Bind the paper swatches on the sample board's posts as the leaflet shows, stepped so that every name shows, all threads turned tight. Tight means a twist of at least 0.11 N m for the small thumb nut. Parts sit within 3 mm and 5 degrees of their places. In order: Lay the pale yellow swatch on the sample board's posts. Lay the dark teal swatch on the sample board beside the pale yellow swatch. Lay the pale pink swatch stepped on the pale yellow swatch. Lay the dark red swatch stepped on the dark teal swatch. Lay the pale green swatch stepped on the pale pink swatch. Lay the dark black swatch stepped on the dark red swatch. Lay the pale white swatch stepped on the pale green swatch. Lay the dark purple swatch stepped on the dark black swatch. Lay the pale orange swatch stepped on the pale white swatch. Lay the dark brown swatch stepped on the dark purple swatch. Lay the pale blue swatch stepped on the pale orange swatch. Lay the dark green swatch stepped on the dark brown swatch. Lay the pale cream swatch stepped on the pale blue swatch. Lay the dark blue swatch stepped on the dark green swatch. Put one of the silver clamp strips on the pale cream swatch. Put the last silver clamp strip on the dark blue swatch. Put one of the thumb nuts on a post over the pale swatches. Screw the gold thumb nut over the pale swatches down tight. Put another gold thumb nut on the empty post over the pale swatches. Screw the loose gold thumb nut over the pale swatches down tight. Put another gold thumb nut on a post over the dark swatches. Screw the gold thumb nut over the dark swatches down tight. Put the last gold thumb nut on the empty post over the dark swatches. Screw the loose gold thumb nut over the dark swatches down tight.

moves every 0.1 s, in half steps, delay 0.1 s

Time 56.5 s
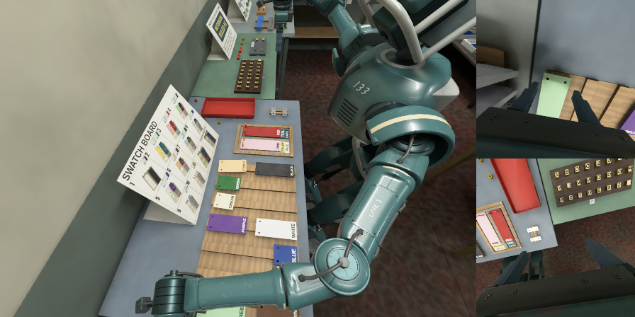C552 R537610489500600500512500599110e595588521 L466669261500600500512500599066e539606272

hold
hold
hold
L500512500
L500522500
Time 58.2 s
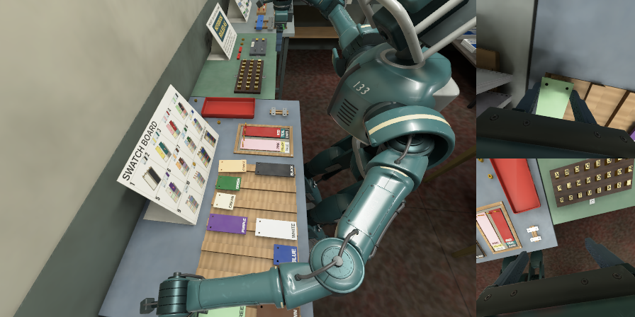C552 R537610489500600500512500599110e595588521 L466672261500600500512500599057e539607272

L506440527
L514448555
L522474584
L526496599
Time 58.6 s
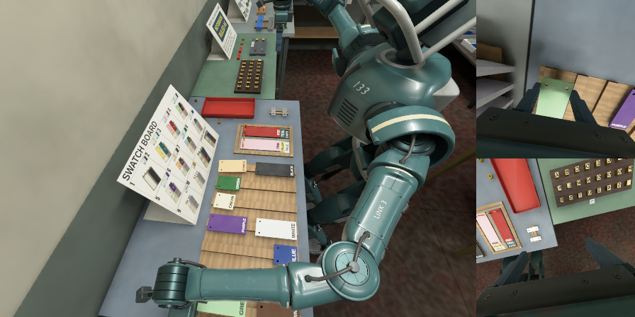C552 R537610489500600500512500599110e595588521 L469662272499600500512500599057e544603268

L527504603e505492495
L527504605e500494500
L529502607
L529504607
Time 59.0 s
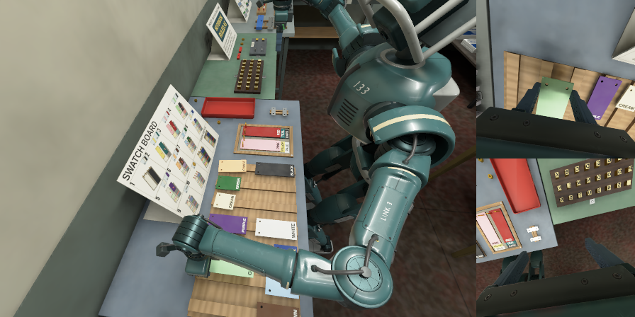C552 R537610489500600500512500599110e595588521 L474662293499600500512500599057e544602267

L527504605
L527504605
L527502605
L527502603
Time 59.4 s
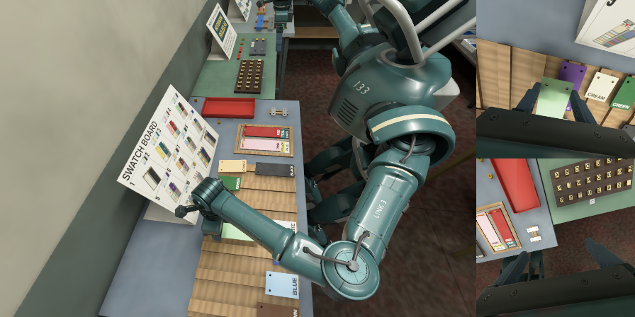C552 R537610489500600500512500599110e595588521 L480663316500600500512500599057e539604272

L527502605
L527502605
L527502603e457502548
L527502603e456502554
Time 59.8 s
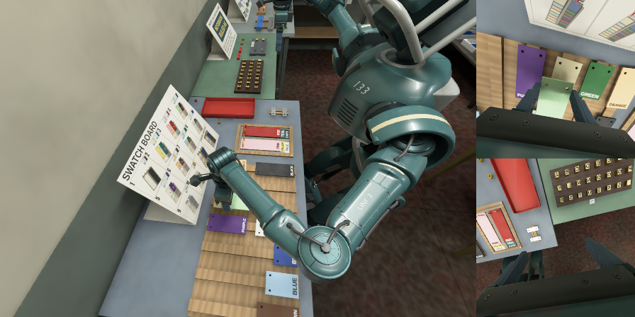C552 R537610489500600500512500599110e595588521 L486663339500600500512500599057e530605281

L527502605500500500500e455504562
L527502605
L525502603
L527502603
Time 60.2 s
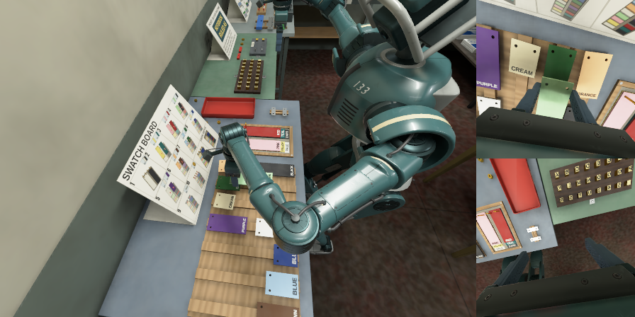C552 R537610489500600500512500599110e595588521 L493664365500600500512500599057e520607296

L527502603
L525502605
L527502605
L526502599
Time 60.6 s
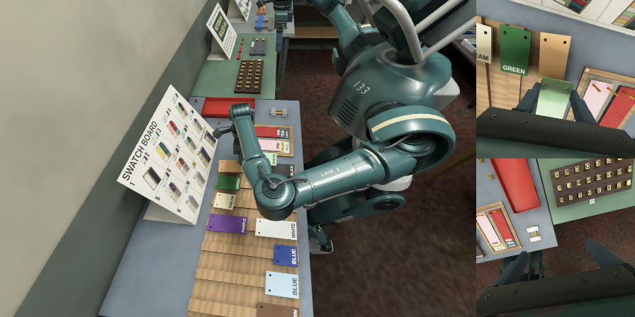C552 R537610489500600500512500599110e595588521 L498664386500600500511500599057e514608315

L523502590
L520502574
L514502555
L508500531
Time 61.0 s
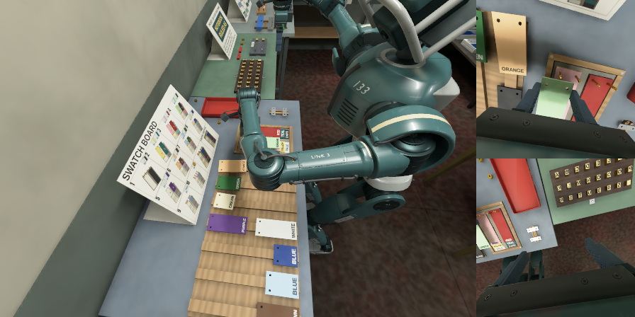C552 R537610489500600500512500599110e595588521 L503665405500600500511500599057e512609331

L504500513
hold
hold
hold
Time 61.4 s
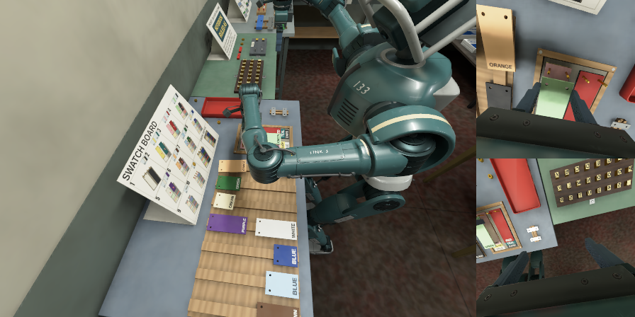C552 R537610489500600500512500599110e595588521 L503665407500600500512500599057e512609332

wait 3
L496500499
L492500501
L492502501
L492502501
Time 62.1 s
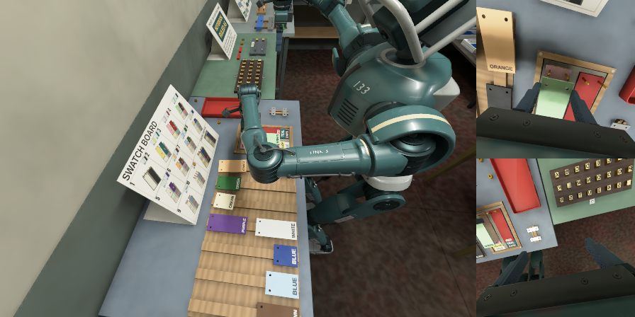C552 R537610489500600500512500599110e595588521 L502665407500600500512500599057e512609332

L490502501
L490502501
L492502501
L492504501
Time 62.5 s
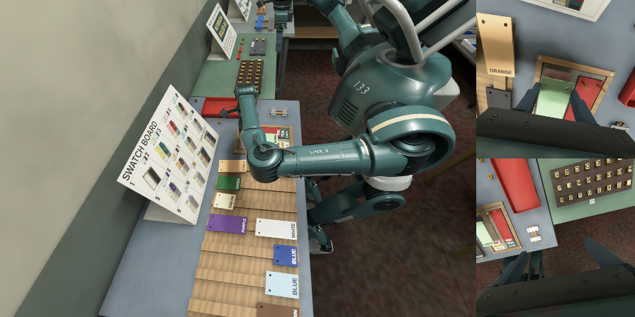C552 R537610489500600500512500599110e595588521 L500666407500600500512500599057e512610333

L492506501
L496508501
L498508502
L500508500
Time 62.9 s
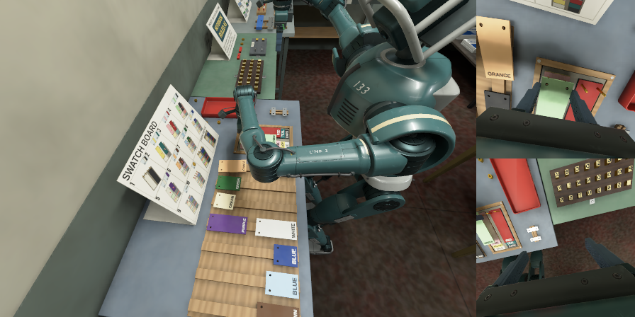C552 R537610489500600500512500599110e595588521 L499667407500600500512500599057e513610333

L500510500
L500510500
L498506500
L496502499
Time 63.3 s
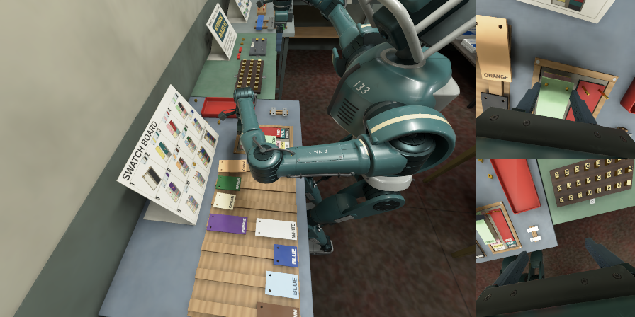C552 R537610489500600500512500599110e595588521 L499669407500600500512500599057e513611333

L498502500
L504502499
hold
L501502496
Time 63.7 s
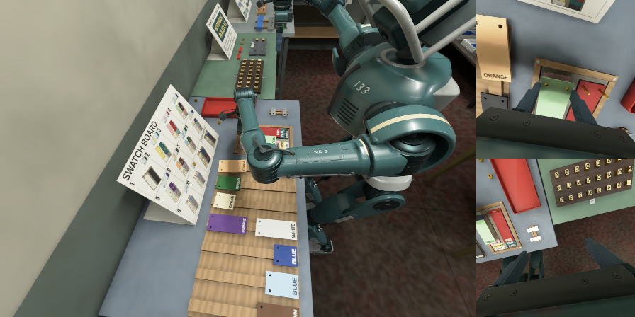C552 R537610489500600500512500599110e595588521 L499669407500600500512500599057e513611333

L498502498
L499500504
L499500506
L500502502
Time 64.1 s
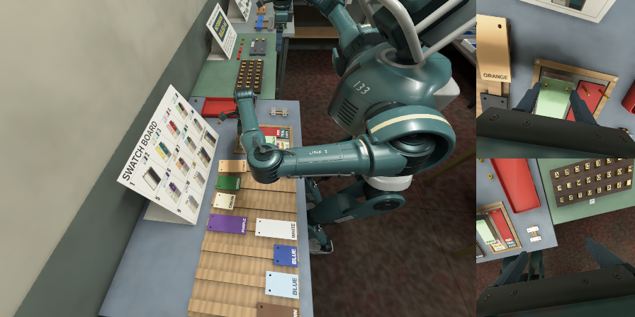C552 R537610489500600500512500599110e595588521 L499669407500600500511500599057e513611334

L500504500
L500508500
L500510500
L500510500
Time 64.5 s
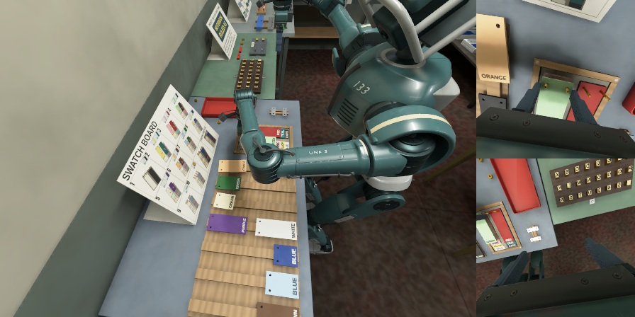C552 R537610489500600500512500599110e595588521 L499671407500600500512500599057e513612333

L500510500
L500508500
L500508500
L500510500
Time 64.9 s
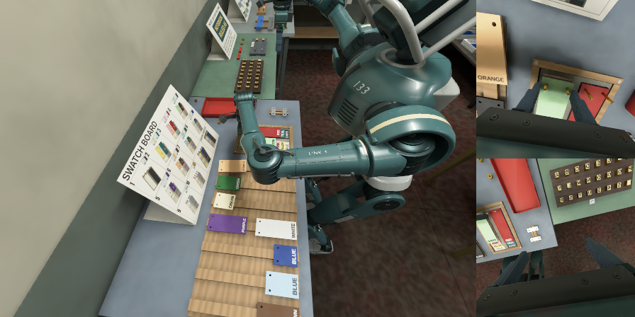C552 R537610489500600500512500599110e595588521 L499673407500600500512500599057e513613334

L500510500
L500508500
L500506500
hold
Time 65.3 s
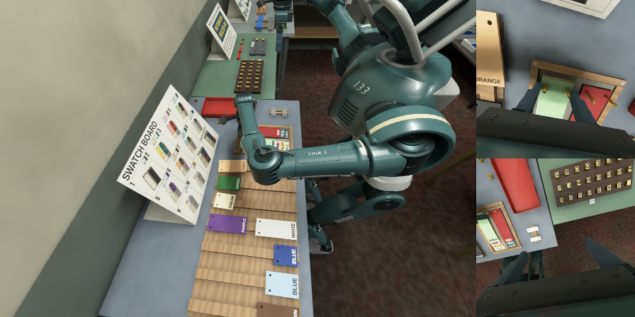C552 R537610489500600500512500599110e595588521 L499675407500600500512500599057e513614334

hold
L500502500500500500510
L500502500500500500509
hold
hold
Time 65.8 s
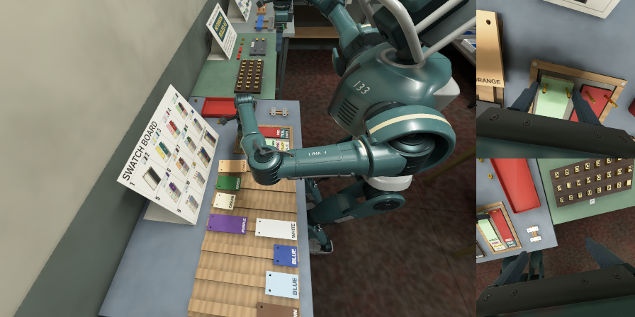C552 R537610489500600500512500599110e595588521 L499675407500600500512500599066e513614334

L500494500
L500484500
L500470500
L500458500
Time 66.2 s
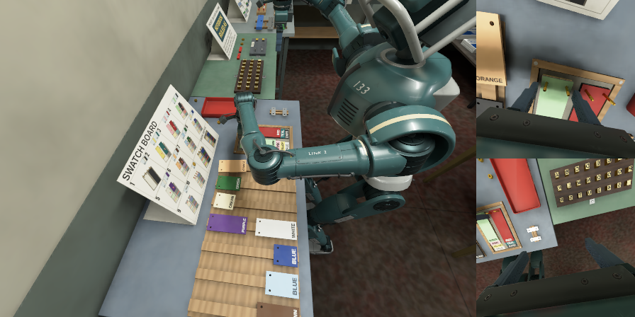C552 R537610489500600500512500599110e595588521 L499671407500600500512500599066e513612333

L506452487
L516452462
L527466439
L536490420
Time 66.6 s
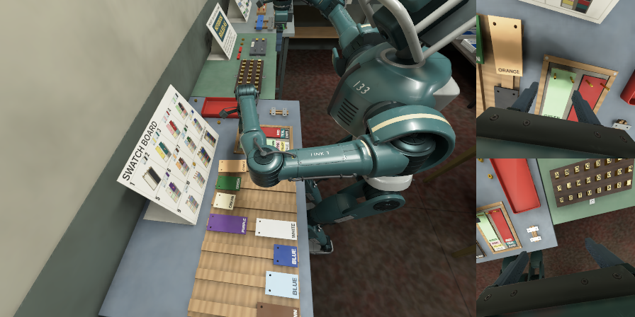C552 R537610489500600500512500599110e595588521 L503662397500600501512499599066e512608325

L539508413
L539514411e519498412
L538514417e524500419
L535514426e527506429
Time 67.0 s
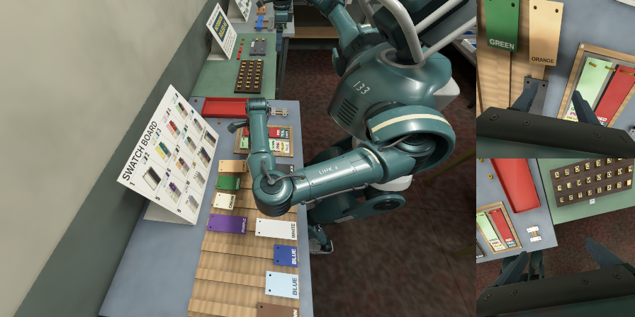C552 R537610489500600500512500599110e595588521 L511664381500600501512499599066e517608305

L524520447e521510451
L512528473e511510477
L503524492
hold
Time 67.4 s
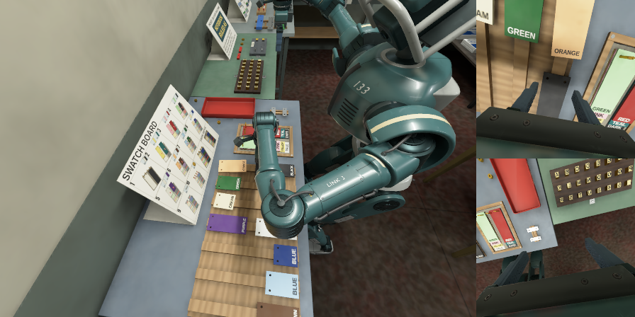C552 R537610489500600500512500599110e595588521 L514669373500600501512499599066e520610298

hold
L500500500
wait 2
L500512500
L498522500
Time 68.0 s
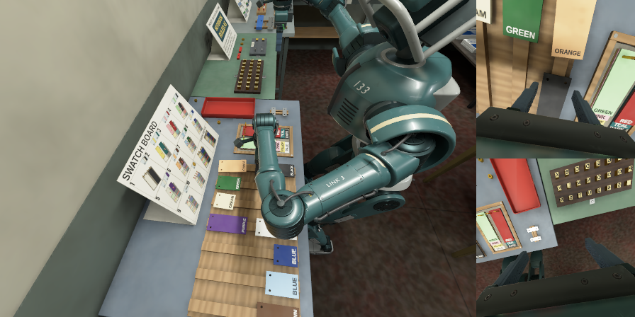C552 R537610489500600500512500599110e595588521 L514670373500600500512500599066e520611298

L498526500
L498522500
L498512500
hold
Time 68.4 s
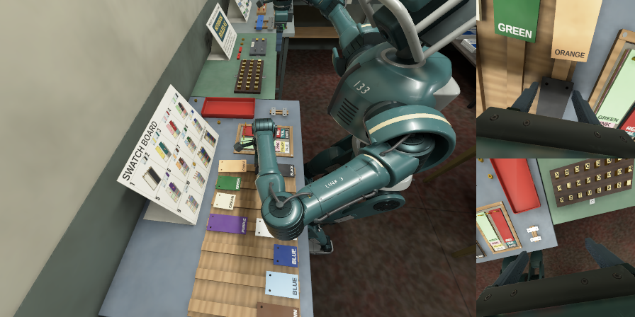C552 R537610489500600500512500599110e595588521 L514674373500600500512500599066e520613298

hold
L500500500500500500480
hold
hold
hold
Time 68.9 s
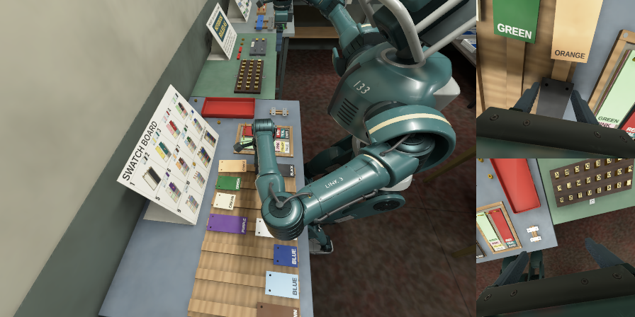C552 R537610489500600500512500599110e595588521 L514674373500600500512500599058e520613299

L500498500
L500482500
L499464504
L497446518
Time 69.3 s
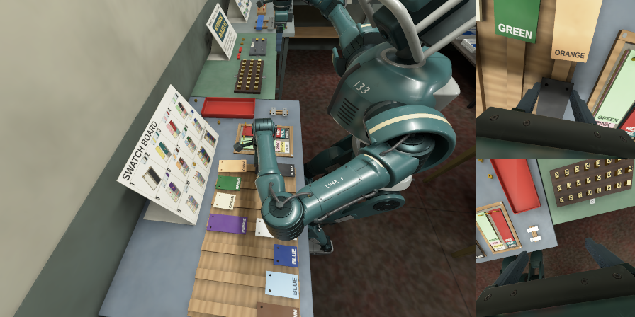C552 R537610489500600500512500599110e595588521 L513670374500600500512500599057e520611299

L494440538
L488462567
L484492593
L485504605
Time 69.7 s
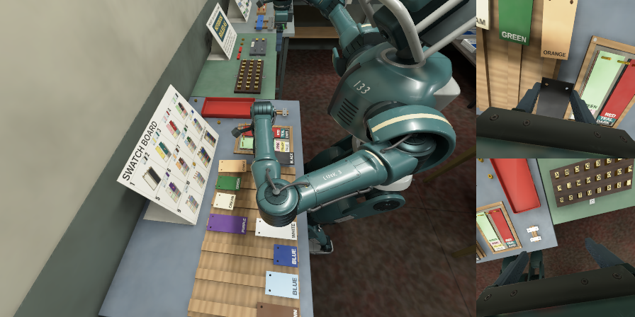C552 R537610489500600500512500599110e595588521 L512662385500600500512500599057e515608312

L484506607
L483506605500500502500
L483508603
L484506597
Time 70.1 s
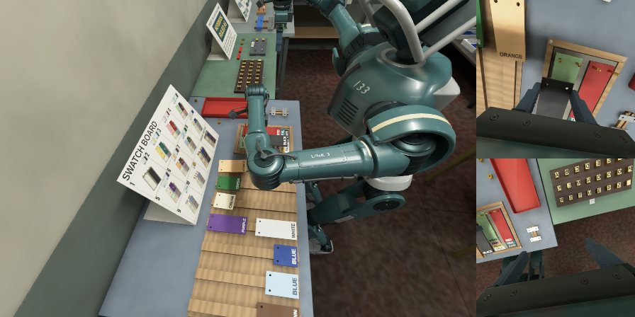C552 R537610489500600500512500599110e595588521 L508664411501600499511501599057e513609336

L486506585
L488504565
L492504543
L495502521
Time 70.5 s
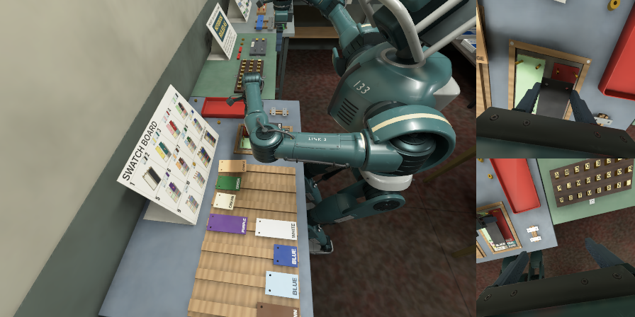C552 R537610489500600500512500599110e595588521 L506664425500600499512501599057e515609351

hold
hold
hold
hold
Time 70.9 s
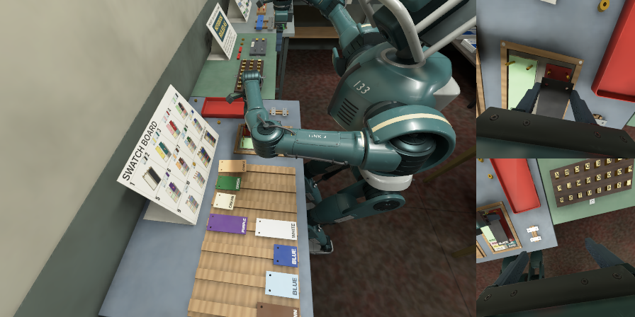C552 R537610489500600500512500599110e595588521 L505665426500600500512500599057e515609352

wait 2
L498500500
L492502501
L490502503
L490504503
L490504501
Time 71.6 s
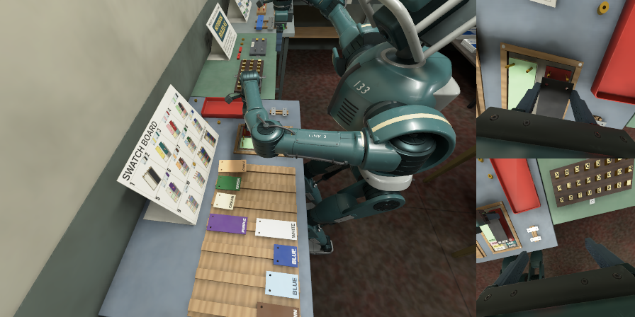C552 R537610489500600500512500599110e595588521 L504665426500600500512500599057e516609352

L490504501
L490504501
L494506501
L496508501
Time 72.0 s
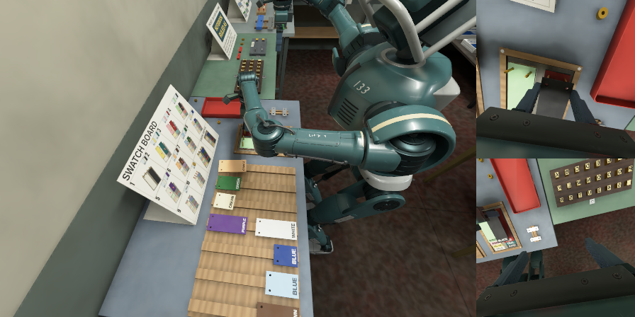C552 R537610489500600500512500599110e595588521 L501666426500600500512500599057e516609353

L498510500
L500512500
L500512500
L500508500
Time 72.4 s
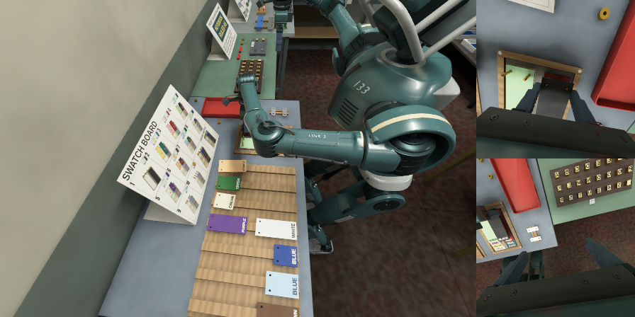C552 R537610489500600500512500599110e595588521 L501668427500600500512500599057e516610353

L498502500
hold
L504500501
L504500499
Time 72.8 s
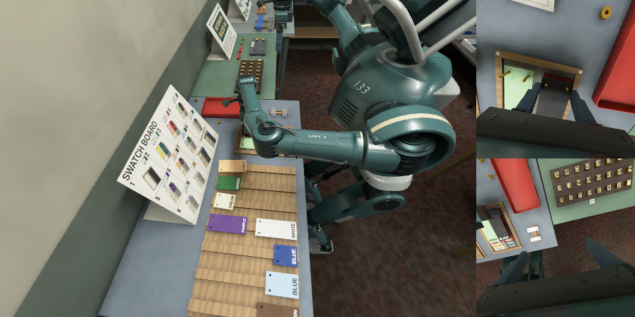C552 R537610489500600500512500599110e595588521 L501669427500600500512500599057e516611353

L501500496
L498500498
L497500504
L499502506
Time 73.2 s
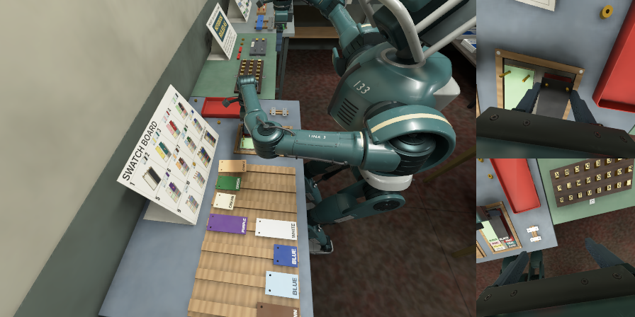C552 R537610489500600500512500599110e595588521 L501669427500600500511500599057e516611353

L500502502
L500504498
L500508498
L500510500
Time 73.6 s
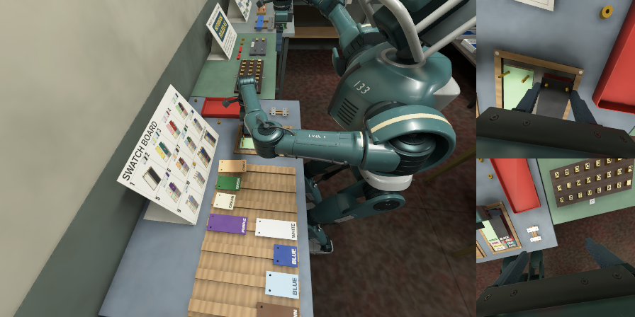C552 R537610489500600500512500599110e595588521 L501670427500600500512500599057e516611353

L500510500
L500510500
L500508500
L500508500
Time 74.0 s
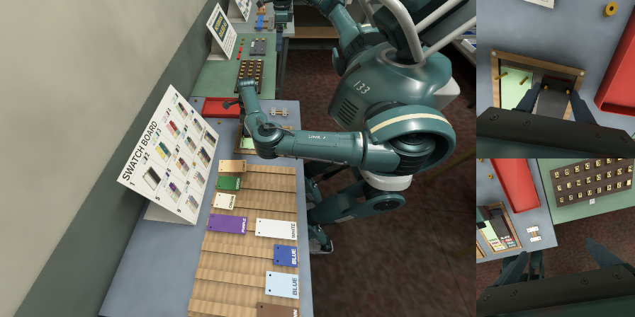C552 R537610489500600500512500599110e595588521 L501672427500600500512500599057e516612353

L500510500
L500510500
L500508500
L500506500
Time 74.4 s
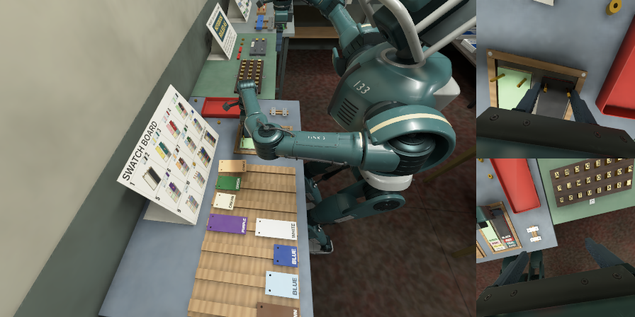C552 R537610489500600500512500599110e595588521 L501674427500600500512500599057e517613353

hold
hold
L500502500500500500510
L500502500500500500509
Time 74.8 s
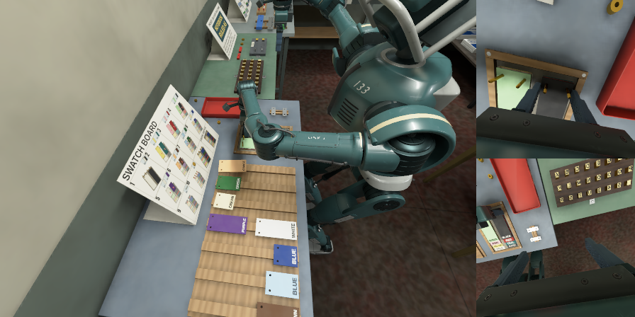C552 R537610489500600500512500599110e595588521 L501675427500600500512500599063e517613353

hold
hold
L500498500
L500488500
L500476500
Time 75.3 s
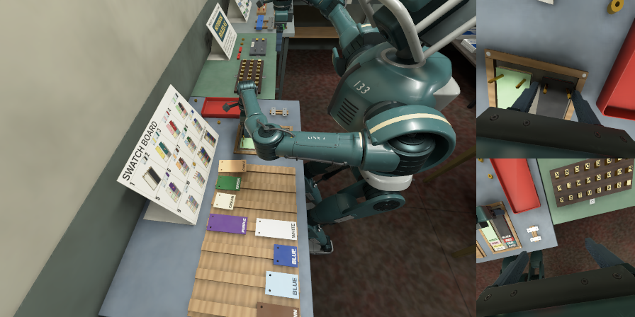C552 R537610489500600500512500599110e595588521 L501674427500600500512500599066e517613353

L500464500
L501454496
L502450470
L505452440
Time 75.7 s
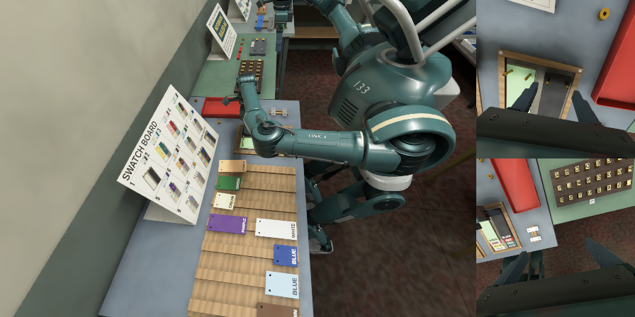C552 R537610489500600500512500599110e595588521 L501664424500600500512500599066e515608350

L509472414
L511494400
L511506395
L512506393
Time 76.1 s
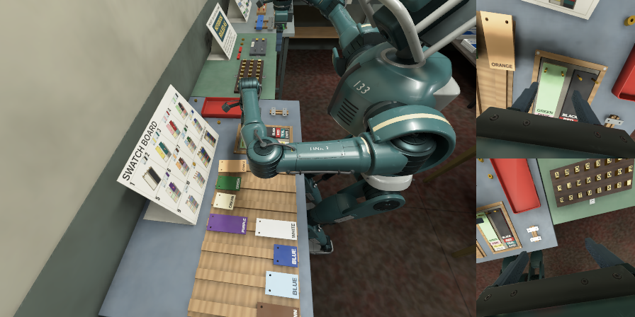C552 R537610489500600500512500599110e595588521 L503661403499600500512500599066e512607328

L512506393
L512506393
L512506393
L511506395
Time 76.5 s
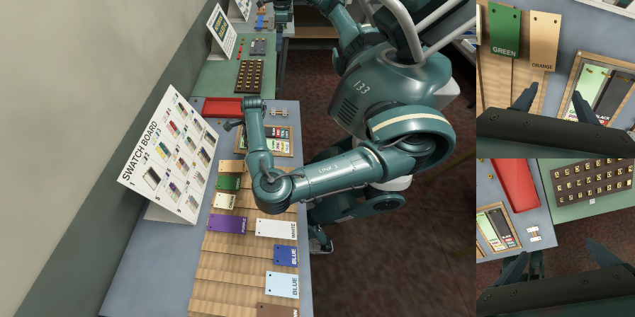C552 R537610489500600500512500599110e595588521 L506662377499600500512500599066e517608305

L511506395
L512504393
L512504393
L511506395
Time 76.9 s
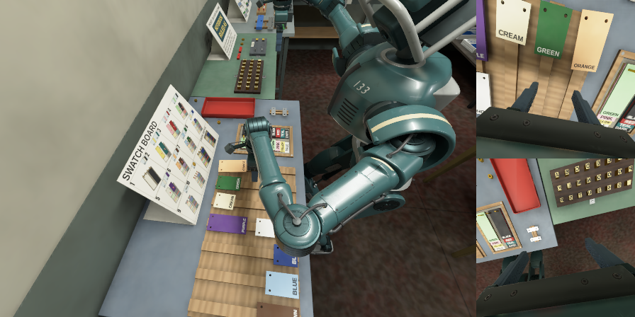C552 R537610489500600500512500599110e595588521 L509663353500600500512500599066e528607283

L511506395
L511504395
L511504395500500498500
L509504396
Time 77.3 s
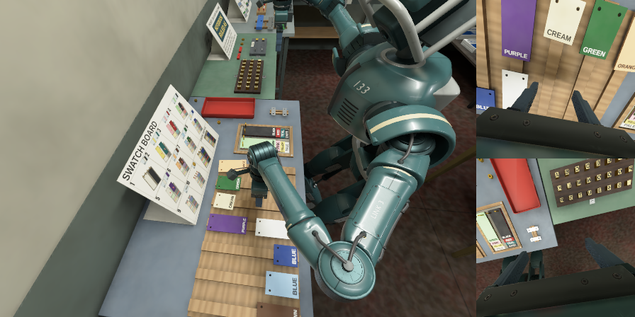C552 R537610489500600500512500599110e595588521 L511664332500600500512500599066e546605266

L508506404
L508508418
L506518448
L503528480
